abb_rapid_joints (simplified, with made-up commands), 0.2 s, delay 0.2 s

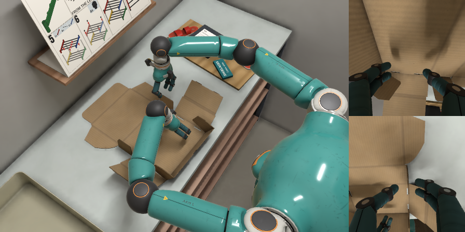R joints 111 40 -72 54 -87 95 -49, 639 -131 118, -4 1 -100, -5 -100 -1, 34, tips 0 -26 145, 12 25 147, -12 25 147. L joints 102 41 -71 87 -81 69 62, 516 -40 63, -8 -40 -91, 100 -6 -6, 66, tips 0 42 145, 12 -41 147, -12 -41 147. Torso joints 410. Base. Camera 121 565 1195, 32 -47 -82, -83 -56 0
T_ROB_R: MoveAbsJ [110.9,39.9,-72.1,53.7,-86.7,94.8,-49.3], v10, fine, tool0;
T_ROB_R: g_MoveTo 33.9;
T_ROB_R: Set_thumb [0.0,-26.1,145.5];
T_ROB_R: Set_index [11.5,24.9,146.7];
T_ROB_R: Set_middle [-11.5,24.9,146.7];
T_ROB_L: MoveAbsJ [101.6,41.2,-71.3,86.5,-80.6,69.3,61.5], v10, fine, tool0;
T_ROB_L: g_MoveTo 66.1;
T_ROB_L: Set_thumb [0.0,42.3,145.4];
T_ROB_L: Set_index [11.5,-40.9,146.6];
T_ROB_L: Set_middle [-11.5,-40.7,146.5];
Set_torso [409.5];
Set_base [0.0,0.0,0.0];

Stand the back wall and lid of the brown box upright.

T_ROB_R: MoveAbsJ [110.6,39.5,-72.3,52.9,-86.7,94.5,-49.4], v20, fine, tool0;
T_ROB_R: g_MoveTo 29.5;
T_ROB_R: Set_thumb [0.0,-22.1,145.5];
T_ROB_R: Set_index [11.5,20.9,146.7];
T_ROB_R: Set_middle [-11.5,20.9,146.7];
T_ROB_L: MoveAbsJ [101.2,40.6,-71.6,86.4,-81.2,68.7,61.7], v20, fine, tool0;
T_ROB_L: g_MoveTo 65.8;
T_ROB_L: Set_thumb [0.0,42.7,145.5];
T_ROB_L: Set_index [11.5,-40.6,146.6];
T_ROB_L: Set_middle [-11.5,-40.6,146.3];
Set_base [-0.1,0.1,0.0];
